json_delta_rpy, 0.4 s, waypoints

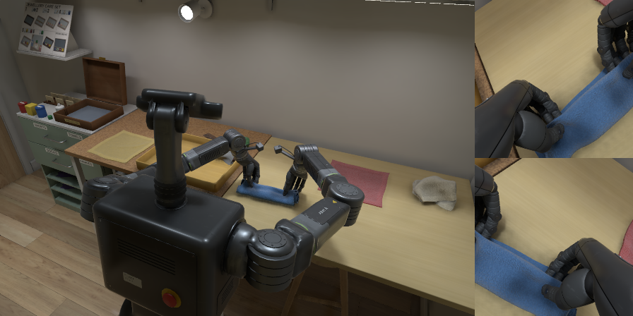R 637 -89 781, -37 18 -91, 93 15 -34, 10, tips 17 33 125, 22 59 126, 4 57 125, -13 52 122, -28 54 109. L 625 53 781, -37 -20 -91, -93 15 34, 6, tips 16 -38 123, 21 -59 125, 4 -59 124, -12 -56 122, -28 -57 109. Base. Camera -379 -359 1602, 76 36 -54, 43 -90 -1

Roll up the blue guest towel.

{"right": {"position": {"x": 0.7, "y": 0.0, "z": -0.8}, "rotation": {"roll": 0.3, "pitch": -1.4, "yaw": 0.0}, "grip": 0.17, "thumb": {"thumb_x": -2.1, "thumb_y": -6.4, "thumb_z": 0.0}, "index": {"index_x": -0.8, "index_y": 7.7, "index_z": -0.2}, "middle": {"middle_x": 0.0, "middle_y": 9.2, "middle_z": 0.4}, "ring": {"ring_x": -1.1, "ring_y": 12.4, "ring_z": 1.1}, "little": {"little_x": -2.1, "little_y": 10.1, "little_z": 1.0}}, "left": {"position": {"x": 0.6, "y": -0.3, "z": 0.6}, "rotation": {"roll": 0.3, "pitch": -1.4, "yaw": 0.0}, "grip": 0.09, "thumb": {"thumb_x": -1.1, "thumb_y": 6.0, "thumb_z": 1.0}, "index": {"index_x": -0.2, "index_y": -4.9, "index_z": 0.1}, "middle": {"middle_x": 0.0, "middle_y": -8.0, "middle_z": 1.1}, "ring": {"ring_x": 0.0, "ring_y": -10.9, "ring_z": 1.0}, "little": {"little_x": -1.0, "little_y": -11.0, "little_z": 1.0}}}
